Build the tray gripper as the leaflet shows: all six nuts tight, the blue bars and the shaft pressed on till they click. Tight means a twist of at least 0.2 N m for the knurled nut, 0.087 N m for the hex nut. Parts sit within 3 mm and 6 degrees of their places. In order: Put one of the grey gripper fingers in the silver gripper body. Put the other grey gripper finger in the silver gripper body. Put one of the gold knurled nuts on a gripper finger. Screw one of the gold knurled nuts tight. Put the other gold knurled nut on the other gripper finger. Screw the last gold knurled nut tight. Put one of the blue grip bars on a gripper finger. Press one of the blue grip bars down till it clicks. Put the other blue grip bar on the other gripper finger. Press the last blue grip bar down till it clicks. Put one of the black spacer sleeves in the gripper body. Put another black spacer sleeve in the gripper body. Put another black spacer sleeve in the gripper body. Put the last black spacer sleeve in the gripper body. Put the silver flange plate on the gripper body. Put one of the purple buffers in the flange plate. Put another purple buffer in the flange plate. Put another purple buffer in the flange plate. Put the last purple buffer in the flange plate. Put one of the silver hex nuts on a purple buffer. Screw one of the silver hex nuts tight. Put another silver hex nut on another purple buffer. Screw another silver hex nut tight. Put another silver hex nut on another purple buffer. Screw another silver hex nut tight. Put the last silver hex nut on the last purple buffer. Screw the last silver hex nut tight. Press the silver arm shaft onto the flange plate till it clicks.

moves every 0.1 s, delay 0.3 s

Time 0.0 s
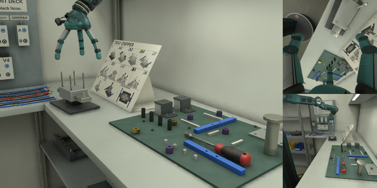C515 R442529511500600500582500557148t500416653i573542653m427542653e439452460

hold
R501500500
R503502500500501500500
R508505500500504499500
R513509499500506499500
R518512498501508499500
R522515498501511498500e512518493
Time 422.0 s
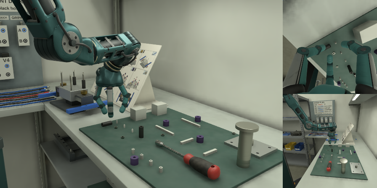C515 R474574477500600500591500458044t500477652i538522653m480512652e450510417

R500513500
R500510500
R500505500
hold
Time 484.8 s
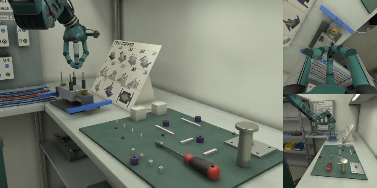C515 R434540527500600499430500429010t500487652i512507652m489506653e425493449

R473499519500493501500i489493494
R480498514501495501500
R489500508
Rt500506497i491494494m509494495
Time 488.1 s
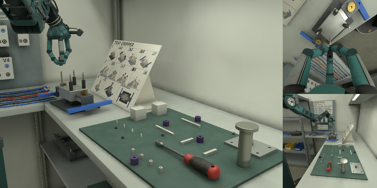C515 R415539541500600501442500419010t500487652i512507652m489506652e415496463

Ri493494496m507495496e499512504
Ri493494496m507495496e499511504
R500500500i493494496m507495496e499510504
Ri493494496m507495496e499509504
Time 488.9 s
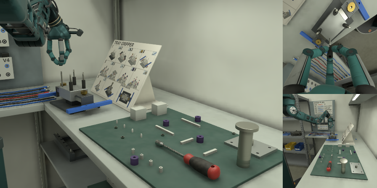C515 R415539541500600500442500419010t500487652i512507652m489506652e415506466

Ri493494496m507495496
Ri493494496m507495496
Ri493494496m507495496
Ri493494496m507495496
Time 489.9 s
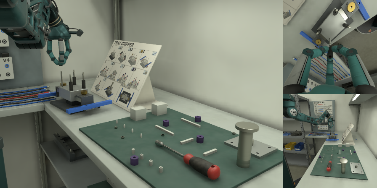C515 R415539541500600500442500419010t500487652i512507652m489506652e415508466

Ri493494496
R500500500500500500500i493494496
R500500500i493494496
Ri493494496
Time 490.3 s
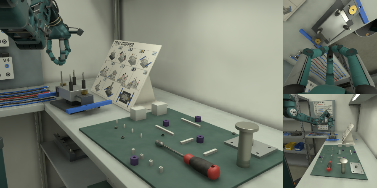C515 R415539541500600500449500414010t500487652i512507652m489506652e415508466

R500505500i493494496
R499512501i493494496
R499515502i493494496
R500513501i493494496
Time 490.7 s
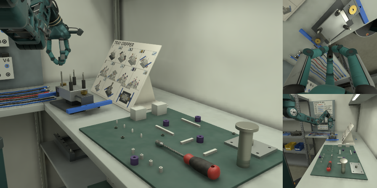C515 R415539541500600500449500414010t500487652i512507652m489506652e415508466

R500511500i493494496
R500508500i493494496
R500504500i493494496
Ri493494496
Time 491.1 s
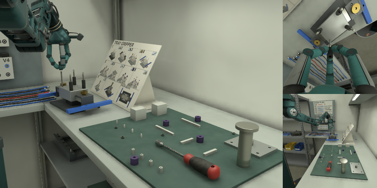C515 R415545541500600499449500414010t500487652i512507652m489506652e415510466

Ri493494496
Ri493494496
R500501500i493494496
R500506500i493494496
R500514500i493493496
R500521500i493493496
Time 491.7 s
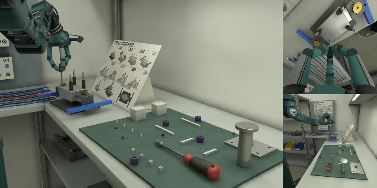C515 R415546541500600500449500414010t500487652i512507652m489506652e415511465

R500525500i493493496
R500526500i493493496
R500525499i493493496
R500519499i493493496
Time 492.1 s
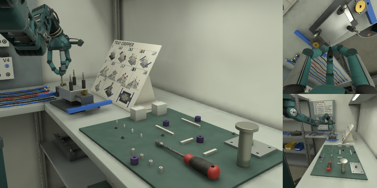C515 R415551541500600500449500414010t500487652i512507652m489506652e415513464

R500512500i493493496
R500506500i493493496
Ri493493496
Ri493493496
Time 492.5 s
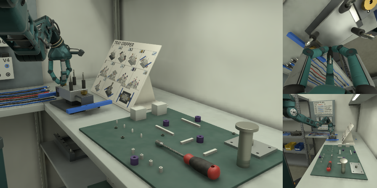C515 R415561541500600500449500414010t500487652i512507652m489506652e416517462

Ri493493496
Rt500505498i494494497m506496497
Rt500502499i497498499m503498499
Rt500499500i501500500m499500500
Rt500499500
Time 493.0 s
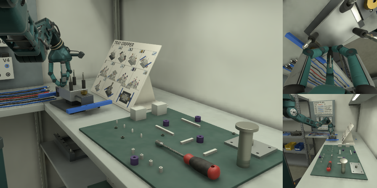C515 R415562541500600500449500414010t500487652i512507652m489506652e416518462

Rt500498500i502501500m498501500
Rt500498500i502501500m498501500
Rt500495500i504502500m495503500
Rt500493500i505503500m494504500
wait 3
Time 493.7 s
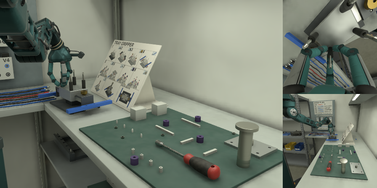C515 R415563541500600500449500414019t500483652i516509652m485509653e416518462

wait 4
R500499500
hold
hold
hold
R500490500t500498500i502501500m498501500
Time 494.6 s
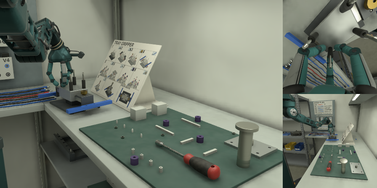C515 R415562541500600500449500414028t500478652i519511653m481511653e416518462

R500478500
R500465501t500498500
R501458499
R505456496
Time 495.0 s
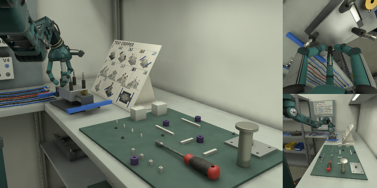C515 R415560541500600500449500414029t500477652i520512653m480511653e416517462

R512462490500502500500
R524477481500504500500
R535493472499505500500
R542503466499506500500
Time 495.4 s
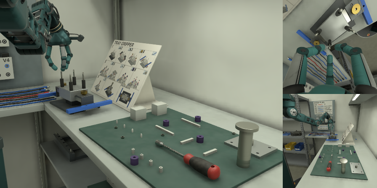C515 R416543540500600500449500414032t500476652i521512653m479512653e415512465

R544504464499507500500
R545504463499507500500
R546504463499507500500
R546505464499507500500
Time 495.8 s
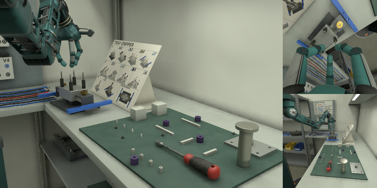C515 R430540529500600501442501418032t500476652i521512653m479512653e422520462

R546505465499507500500
R547506466499508500500
R548507468499508500500
R549508469499509500500
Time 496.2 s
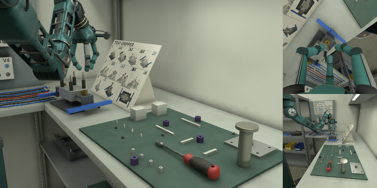C515 R449541513500600501434500425032t500476652i521512653m479512653e432530455

R549509471499509499500
R549510472499509499500
R550511473500509500500
R551510474500510500500
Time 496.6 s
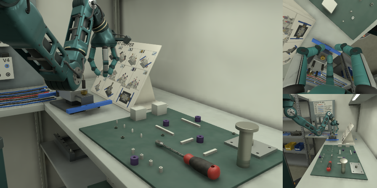C515 R469544500499600500425500433032t500476652i521512653m479512653e443536448

R551508475500509499500
R551506476500509499500
R552504476500509500500
R552502477500509500500
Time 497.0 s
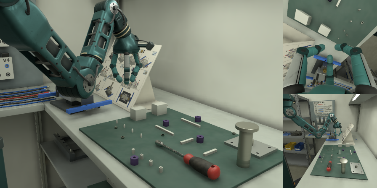C515 R490548489500600500417500444032t500476652i521512653m479512653e454540441

R553501478500508499500
R553500478500508499500
R553500477500509499500
R551500475500509500500
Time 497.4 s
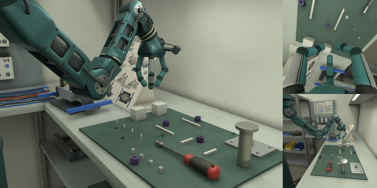C515 R511550479499600500411500455032t500476652i521512653m479512653e465539435

R550501473500508500500
R549501470500508499500
R547501467500508499500
R544502464500508499500
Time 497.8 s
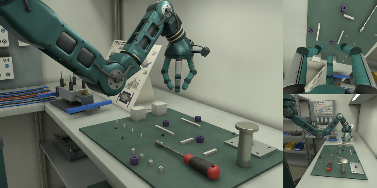C515 R533550468499600500406499466032t500476652i521512653m479512653e476534430

R543503462500507499500
R542503462500507499500
R542503462500507499500
R542503461500508499500
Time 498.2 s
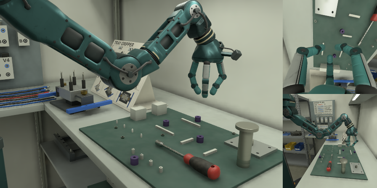C515 R552551454499600500403499477032t500476652i521512653m479512653e486529423

R540507462500507499500
R533518470500506499500
R523530479500504500500
R512532489
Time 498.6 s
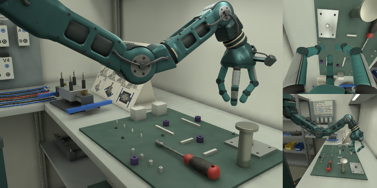C515 R569552438500600500401500487032t500476652i521512653m479512653e495523415

R504527496500501499500
R500516500
R499506501
hold
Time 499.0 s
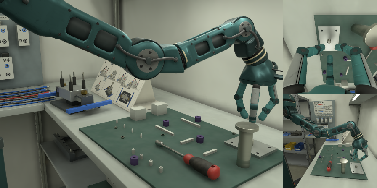C515 R578563430499600500400499492032t500476652i521512653m479512653e499519410

hold
R500510501
R500520502
R500528503
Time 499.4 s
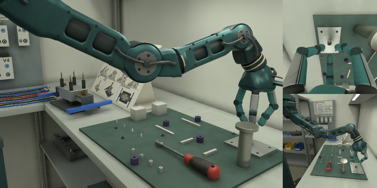C515 R578566430500600500400500492032t500476652i521512653m479512653e498521409

R501528502
R500524501501499499500
R500516500
R500508499
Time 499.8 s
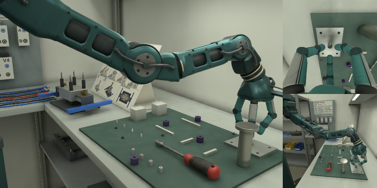C515 R578574431500600500400500492032t500476652i521512653m479512653e498521410

R500502500
hold
hold
Rt500505500i496497500m505497500
